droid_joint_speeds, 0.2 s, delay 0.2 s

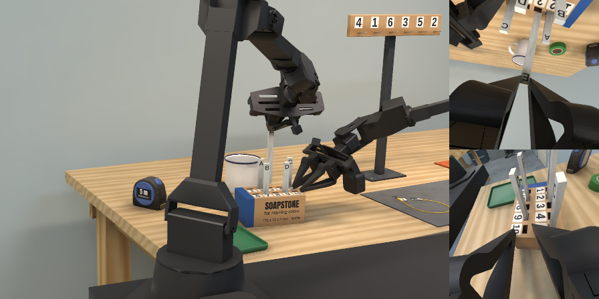R joints 45 53 59 64 48 89, 431 89 71, -11 83 -55, 99 13 0, 24. L joints 51 11 101 -58 40 80, 468 144 201, 79 -9 -61, 13 99 2, 11. Camera -803 823 498, 89 -40 -24, -40 -91 3

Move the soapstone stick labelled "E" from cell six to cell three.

[0.00, 0.00, 0.00, 0.00, 0.00, 0.00, 0.63, 0.01, 0.03, 0.02, -0.06, -0.02, 0.09, 0.90]
